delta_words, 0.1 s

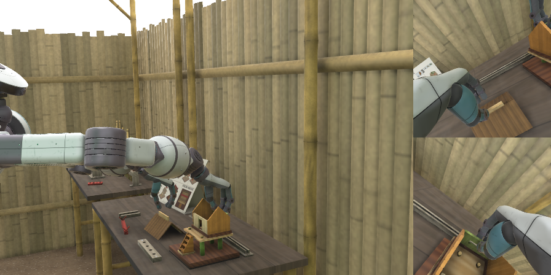R 40 508 1638, 9 100 -1, 88 -8 46, 0, tips 21 47 152, 33 68 154, 9 67 154. L -206 543 1860, 0 100 0, -87 0 -50, 23, tips 21 -36 153, 34 -80 154, 9 -80 155. Base. Camera 672, 0 13 99, 100 3 0

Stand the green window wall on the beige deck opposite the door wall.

R down 5 near 1 tipaway 1 tipleft 1t503525490i498488495m498486493 L right 0 open 1t500500500i500500500m500500500 B500500500
